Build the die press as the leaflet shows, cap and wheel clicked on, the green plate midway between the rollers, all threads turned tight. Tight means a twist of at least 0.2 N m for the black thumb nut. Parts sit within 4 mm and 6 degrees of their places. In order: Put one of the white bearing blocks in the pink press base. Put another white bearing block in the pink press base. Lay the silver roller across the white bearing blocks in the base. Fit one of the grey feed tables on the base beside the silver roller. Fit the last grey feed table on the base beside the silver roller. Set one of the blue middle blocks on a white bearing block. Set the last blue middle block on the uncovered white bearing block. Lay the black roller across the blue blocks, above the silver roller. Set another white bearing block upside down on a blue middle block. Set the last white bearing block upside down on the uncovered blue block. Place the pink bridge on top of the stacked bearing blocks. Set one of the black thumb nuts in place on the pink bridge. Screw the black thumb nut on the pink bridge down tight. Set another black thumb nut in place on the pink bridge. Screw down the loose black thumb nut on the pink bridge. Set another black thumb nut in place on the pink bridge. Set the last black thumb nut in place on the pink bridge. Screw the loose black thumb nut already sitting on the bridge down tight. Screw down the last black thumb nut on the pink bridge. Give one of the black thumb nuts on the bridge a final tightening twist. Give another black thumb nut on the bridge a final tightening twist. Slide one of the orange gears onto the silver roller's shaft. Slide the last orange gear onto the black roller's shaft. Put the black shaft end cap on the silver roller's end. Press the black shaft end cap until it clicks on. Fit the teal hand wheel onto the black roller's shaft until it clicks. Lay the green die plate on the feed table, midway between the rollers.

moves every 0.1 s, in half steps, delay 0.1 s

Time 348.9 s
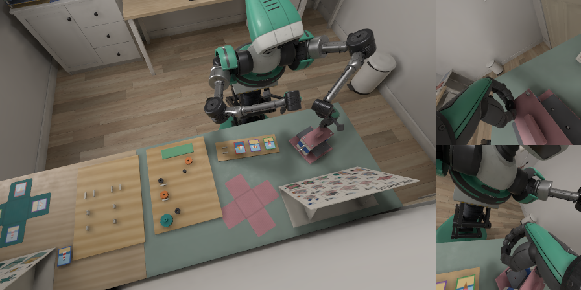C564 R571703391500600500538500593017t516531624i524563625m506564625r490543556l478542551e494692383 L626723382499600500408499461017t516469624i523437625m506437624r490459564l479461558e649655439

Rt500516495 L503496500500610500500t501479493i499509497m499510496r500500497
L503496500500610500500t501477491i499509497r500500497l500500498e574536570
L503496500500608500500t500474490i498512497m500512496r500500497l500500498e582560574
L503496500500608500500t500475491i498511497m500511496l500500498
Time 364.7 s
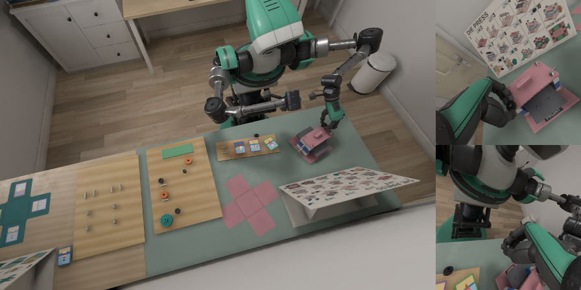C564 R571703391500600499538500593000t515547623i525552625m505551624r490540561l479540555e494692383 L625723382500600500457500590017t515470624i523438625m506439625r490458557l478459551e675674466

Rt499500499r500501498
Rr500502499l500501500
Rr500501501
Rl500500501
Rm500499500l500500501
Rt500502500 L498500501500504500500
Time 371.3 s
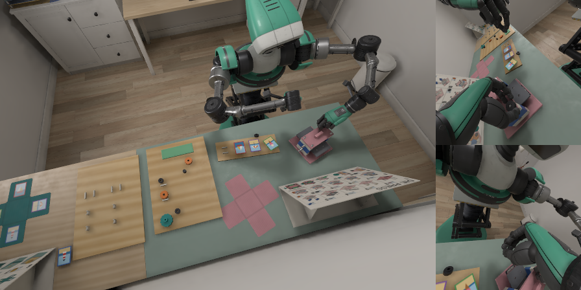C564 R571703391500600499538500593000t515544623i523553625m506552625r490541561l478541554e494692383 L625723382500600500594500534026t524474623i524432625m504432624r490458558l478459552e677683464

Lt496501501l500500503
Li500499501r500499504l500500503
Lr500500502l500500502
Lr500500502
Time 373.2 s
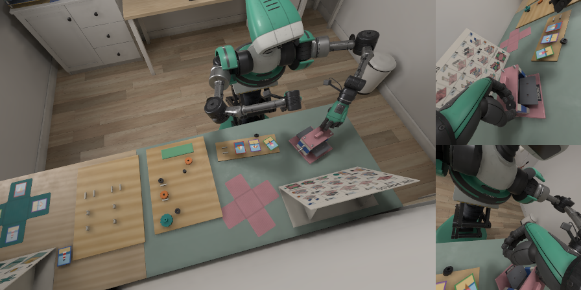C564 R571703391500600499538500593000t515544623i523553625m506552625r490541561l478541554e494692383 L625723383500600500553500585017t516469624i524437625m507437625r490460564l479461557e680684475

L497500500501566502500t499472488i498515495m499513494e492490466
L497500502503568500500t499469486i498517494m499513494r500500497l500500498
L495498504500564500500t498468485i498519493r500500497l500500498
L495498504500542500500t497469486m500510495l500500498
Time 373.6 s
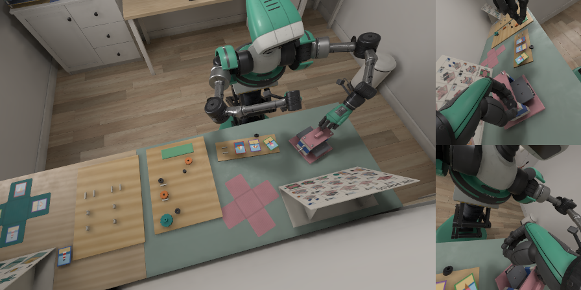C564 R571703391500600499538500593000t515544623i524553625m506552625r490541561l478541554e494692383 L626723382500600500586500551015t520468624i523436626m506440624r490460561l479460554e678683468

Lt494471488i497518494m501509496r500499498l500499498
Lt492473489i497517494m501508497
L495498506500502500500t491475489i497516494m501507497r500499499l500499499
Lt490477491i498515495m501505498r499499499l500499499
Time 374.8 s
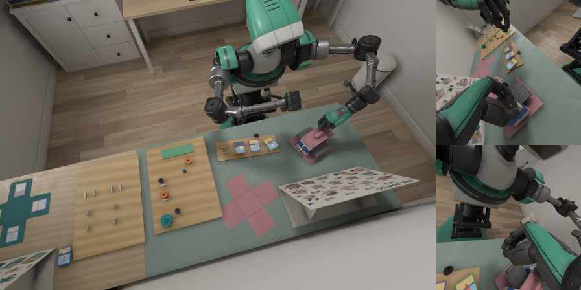C564 R571703391500600500538500593000t515544623i524553625m506552625r490541561l478541554e494692383 L626723382500600499594501534018t522471624i524434626m505440624r491459557l478459551e677683465

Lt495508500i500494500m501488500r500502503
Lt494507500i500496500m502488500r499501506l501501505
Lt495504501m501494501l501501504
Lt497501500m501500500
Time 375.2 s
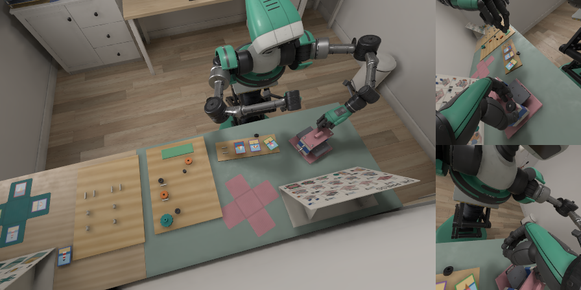C564 R571703391500600499538500593000t515544623i524553625m506552625r490541561l478541554e494692383 L625723383500600500594500534033t518477624i524429625m506429624r491461560l478460553e677683465

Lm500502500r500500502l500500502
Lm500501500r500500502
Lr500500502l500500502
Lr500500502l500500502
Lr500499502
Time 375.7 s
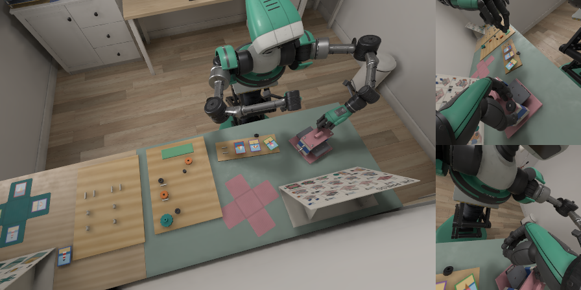C564 R571703391500600499538500593000t515544623i524553625m506552625r490541561l478541554e494692383 L625723382500600500594500534034t516478624i524429625m506428625r490460565l478460558e677683465

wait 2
Rt500502500i500501500 Ll501501501
Rt499491502i502512503m500495495
Rt499475504i499526504m499487477r500500501l501499501
Rt496455501i494542500m499489460r500499503l500500502
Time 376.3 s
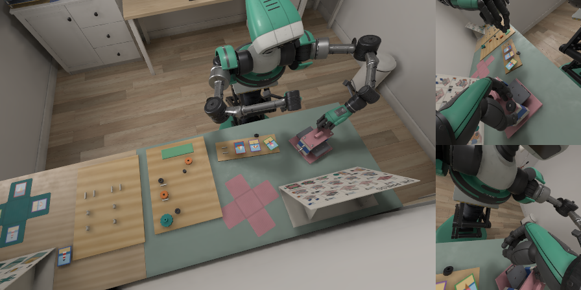C564 R571703391500600499538500593000t515540625i525560627m506549622r490541561l478540554e494692383 L625723382500600500594500534034t516478624i524429625m506428625r490459566l479461560e677683465

Rt500459499i493536497m500497459r500499505l500500503
Rt501467496i495527495m501503475l500500503
Ri496513496
Ri497506498m501501496
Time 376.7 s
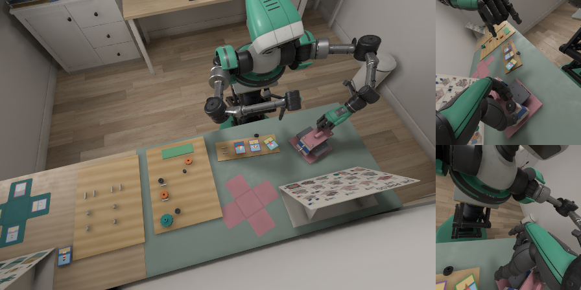C564 R571703391500600499538500593064t514493625i518603625m505542577r490540565l478540558e494692383 L625723382500600500594500534034t516478624i524429625m506428625r490459567l479461560e677683465

Rt501497499m501501497l500499501
R497502500500502500500t501507501i499496501l501499501 L500496500
R495506496502508503500t500513501i499490501 L500492500
R488514491505516504500t500515501i499489501 L498480501
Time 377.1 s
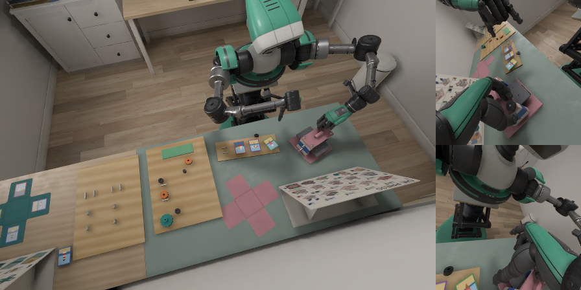C564 R571703391500600500539500592065t515493624i515602625m506543574r490540566l479539559e494692383 L625723382500600500594500534034t516478624i524429625m506428625r490459567l479461560e677683465

R479524485509524506500t500512500i500488500 L498462501
R474532482512530509500t500511500i500488500 L500452500
R473534480512532509500t500513500i500488500 L500454500
R472534479512534509500t500513500i500488500 L500466500e494482495
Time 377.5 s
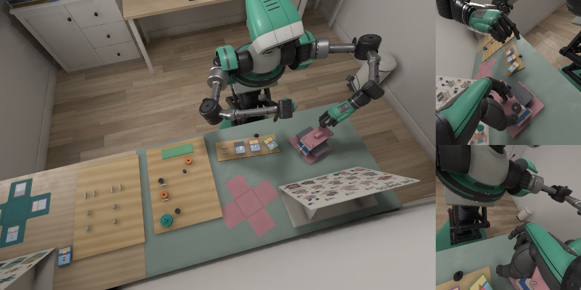C564 R566709388495600507556497583041t515509625i515586625m506543574r490540566l479539559e488696384 L625715382500600499594500534034t516478624i524429625m506428625r490459567l479461560e677681464

R472536479513536510500t500505500i500493500
R472536479513536510500t500504499i500494499m500500499 L498496501
R470536480512534509500t500498500i500498500m499500500e456512515
R470536480512534509500t500502500i500496500e453510517
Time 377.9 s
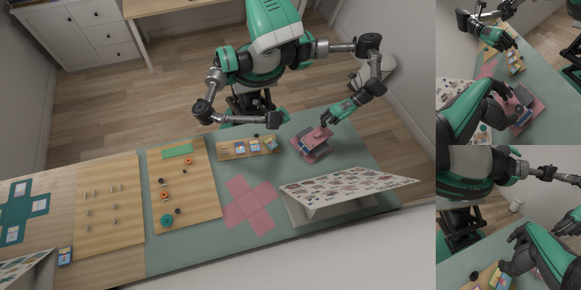C564 R560717383491598518576495565027t515518624i515576625m506543574r490540566l479539559e479700386 L625712383500600500594500534034t516478624i524429625m506428625r490459567l479461560e676679464

R470536480512534509500t501505500i501494500 L500500500
R470536480513534510500t501516497i502484497m501500497r500500497l500500498
R471536477513536510500t500501500i500499500m501500500r501500500l500500501
R472538479512536509500i499504501r500500501l500500501
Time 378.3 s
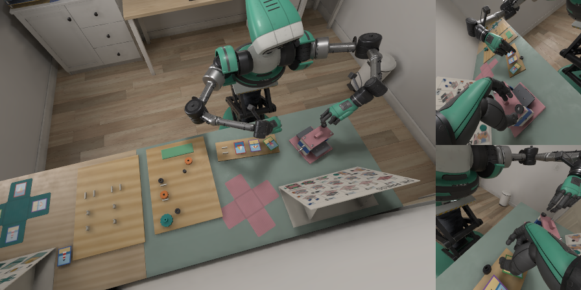C564 R554724379490595530590496543013t516527623i516566624m506543572r490540565l479539558e469703390 L625712382500600500594500534034t516478624i524429625m506428625r490459567l479461560e676679464

R470536480512534509500
R472536486510530507500
R478540494508524507500
R485542504505514504500
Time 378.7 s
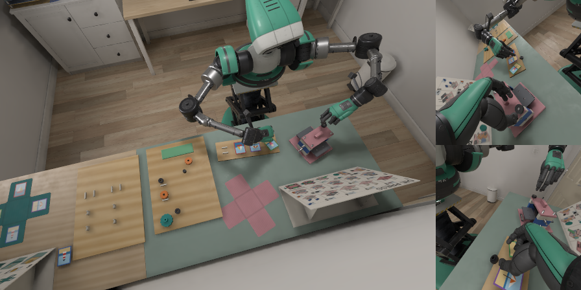C564 R548731376493592539598498522023t515520624i515573626m507543574r490540566l479539560e462706395 L625712382500600500594500534034t516478624i524429625m506428625r490459567l479461560e676679464

R491540512502506503500e482506513
R496534515e486504511
R500526513500500500500e492506509
R499516508
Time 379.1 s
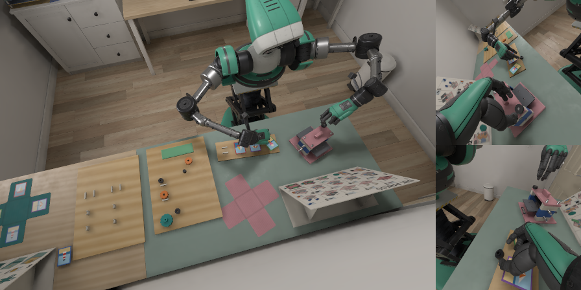C564 R546741378493591542599500515023t515520624i515573626m507543574r490540566l479539560e458708398 L625712382500600500594500534034t516478624i524429625m506428625r490459567l479461560e676679464

hold
hold
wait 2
R500500500
hold
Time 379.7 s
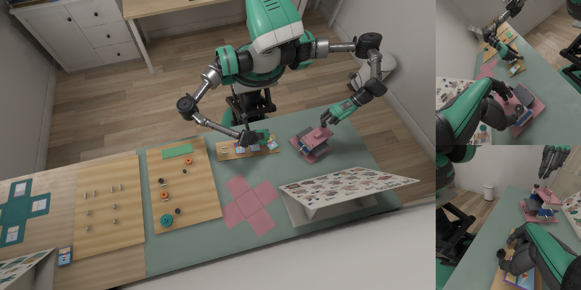C564 R546742379493591542599500515023t515520624i515573626m507543574r490540566l479539560e457708398 L625712382500600500594500534034t516478624i524429625m506428625r490459567l479461560e676679464

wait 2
R499508506
R498518511
R497524512
R498524511
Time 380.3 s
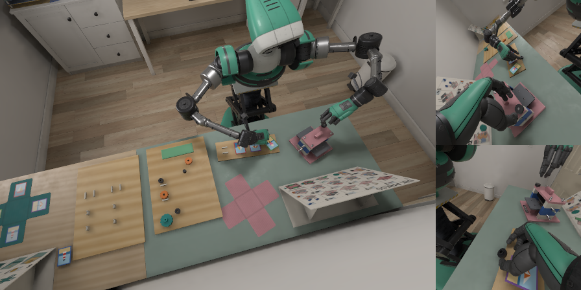C564 R546744380493590542599500515023t515520624i515573626m507543574r490540566l479539560e456709399 L625712382500600500594500534034t516478624i524429625m506428625r490459567l479461560e676679464

R498520507
R500512503
R500506500
hold
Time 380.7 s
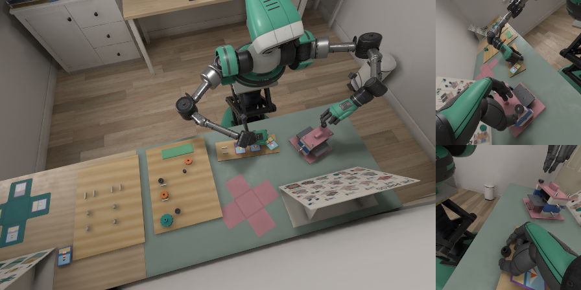C564 R545748381493590542599500515023t515520624i515573626m507543574r490540566l479539560e456711400 L625712382500600500594500534034t516478624i524429625m506428625r490459567l479461560e676679464

hold
R500498500t500504500i500496500
Rt500506500i500494500
Ri500494500
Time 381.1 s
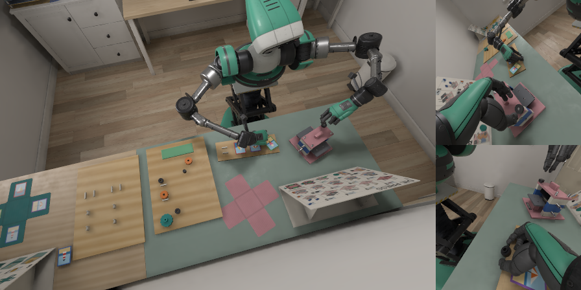C564 R545749381493591542599500515022t515521624i515572626m507543574r490540566l479539560e456711400 L625712382500600500594500534034t516478624i524429625m506428625r490459567l479461560e676679464

Rt500505500i500494500
Rt500504500i500494500
Rt499504500i500494500
Rt500501500i500498500
